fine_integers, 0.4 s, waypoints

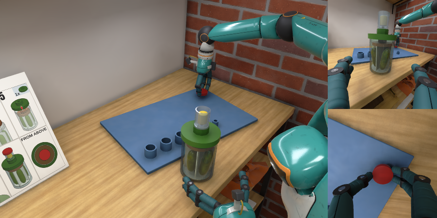R 433 -610 40, 0 0 -100, -18 -98 0, 40, tips 0 -29 145, 12 28 146, -12 28 146. L 292 -66 81, 51 -86 -3, -86 -51 1, 126, tips 0 75 145, 12 -74 147, -12 -74 146. Base. Camera 265 471 609, 25 -81 -53, -95 -31 2
43275,-60986,4036,31247,-2799,-32,4019,0,-2911,14504,1151,2816,14620,-1152,2820,14618,29231,-6584,8102,16196,-9148,15624,12610,0,7548,14540,1152,-7434,14668,-1151,-7425,14649,0,0,0

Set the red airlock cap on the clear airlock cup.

40994,-49248,11859,31113,4277,-85,2547,0,-1885,14252,1152,2033,14448,-1151,2051,14439,29226,-6565,8087,16193,-9147,15628,12610,0,7538,14546,1152,-7425,14675,-1152,-7347,14645,-5,-5,-1
